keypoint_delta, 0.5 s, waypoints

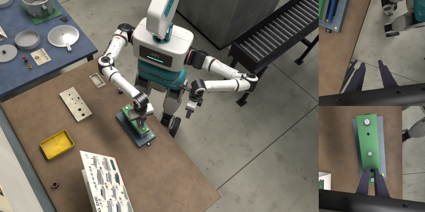R -14 1320 668, 0 100 0, 92 0 39, 14. L 262 1270 725, 0 100 0, 40 0 92, 40. Base. Camera 1453, 6 86 51, 100 -7 0

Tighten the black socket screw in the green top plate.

R500501500514501502485501498 B500500500
